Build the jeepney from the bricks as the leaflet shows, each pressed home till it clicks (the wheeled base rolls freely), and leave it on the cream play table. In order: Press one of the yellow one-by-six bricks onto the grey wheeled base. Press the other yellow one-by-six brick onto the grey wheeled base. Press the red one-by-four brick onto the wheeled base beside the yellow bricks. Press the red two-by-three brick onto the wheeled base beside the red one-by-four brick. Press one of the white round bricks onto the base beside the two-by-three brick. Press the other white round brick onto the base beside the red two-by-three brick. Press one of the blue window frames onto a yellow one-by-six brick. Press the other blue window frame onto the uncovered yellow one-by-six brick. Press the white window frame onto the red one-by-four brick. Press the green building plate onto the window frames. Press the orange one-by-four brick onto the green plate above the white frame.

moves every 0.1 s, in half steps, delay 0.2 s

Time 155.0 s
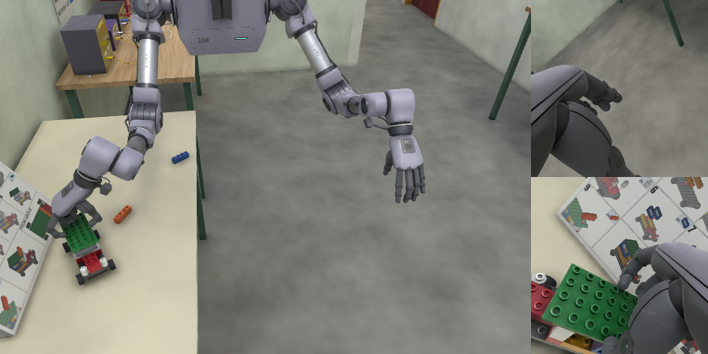C539 R382686428500600498411499454035t515513611i524581612m505545563r488543556l472540551e410659521 L592677462500600500486500599096t515512623i526395624m505394625r484394622l460398603e565659557

R498502501t500500499i500501500r500501500l500500499
R500500500t500499500l500500499
R497496500t500498502i500502502
R497484500
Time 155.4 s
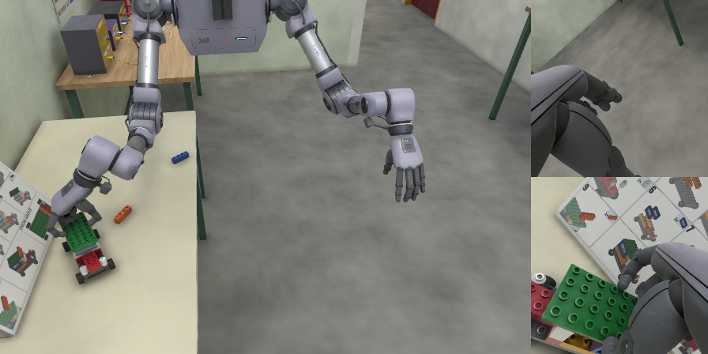C539 R382686428500600498411499454036t515513611i524582612m505545564r488543557l472540551e410659520 L592676463500600500486500599096t515512623i526395624m505394625r484394622l460398603e565659557

R499470498t500499502i500500502m500499504r500498504l500499504
R502460499i500498501m500499507r500499505l501498505
R500458500i500498500m500499507r500499505l501498506
R500474500t501501500m500500505r500499505l500499504
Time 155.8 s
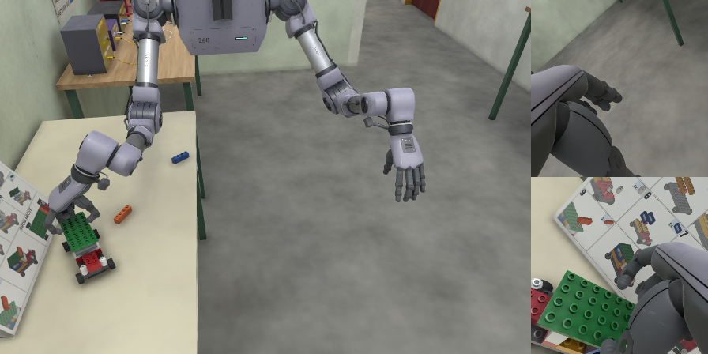C539 R382681428500600498411499454037t515511613i524583615m505544568r488542560l473539554e410657519 L592676463500600500486500599096t515512623i526395624m505394625r484394622l460398603e565659557

Rm500500503l500500503
Rm500500502r500499503l500500502
R500500500r500499502
Rm500500501
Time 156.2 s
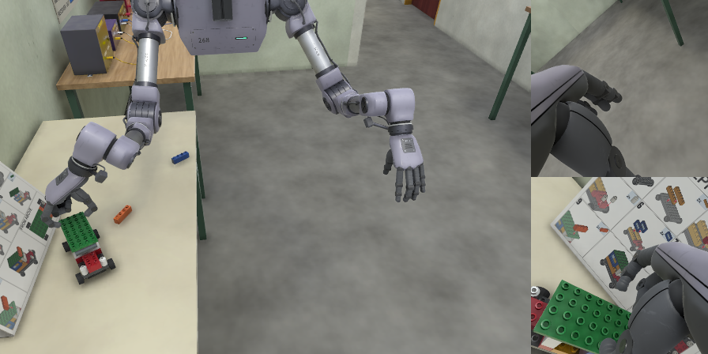C539 R382677428500600498411499454036t515512613i524581615m505543573r489541565l473538559e410656518 L592676463500600500486500599096t515512623i526395624m505394625r484394622l460398603e565659557

Rt500498503i500503504m500500505
Rt500492508i501511509m500502521
Rt500483510i501519510m500522542
Rt500481506i502518505m500555544
Ri501509501m500553528
